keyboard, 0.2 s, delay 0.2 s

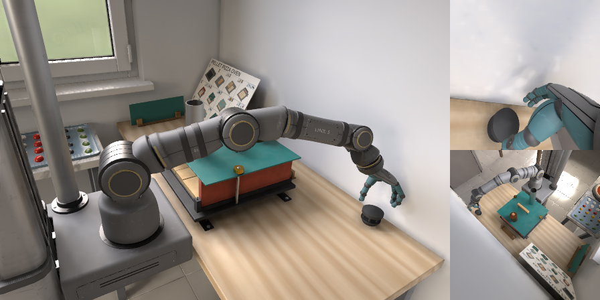R 447 519 688, 0 100 0, 98 0 -17, 70, tips 12 -2 104, 18 80 105, 3 80 105. Base. Camera 601, 2 48 88, 100 -4 0

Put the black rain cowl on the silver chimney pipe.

> a1 f15
